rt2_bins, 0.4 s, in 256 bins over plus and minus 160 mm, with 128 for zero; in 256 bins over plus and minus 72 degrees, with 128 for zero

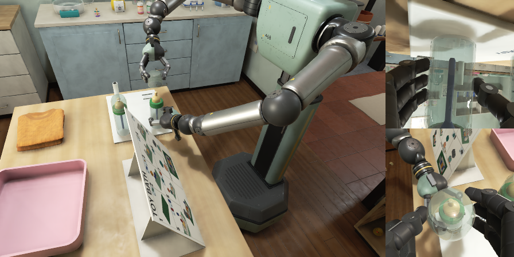R 581 -182 1043, 25 78 -58, 95 -30 0, 55, tips 0 -36 144, 23 27 145, 0 37 146, -23 35 146. L 591 -133 869, 20 -88 -44, 98 22 0, 53, tips 0 37 145, 23 -32 146, 0 -34 146, -23 -33 146. Base. Camera 867 671 1569, -37 -64 -67, -89 45 6

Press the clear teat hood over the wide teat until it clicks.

0 139 163 109 111 132 137 174 128 128 128 128 128 128 128 128 128 128 128 128 128 128 128 128 128 128 179 128 128 128 128 128 128 128 128 128 128 128 128 128 128 128
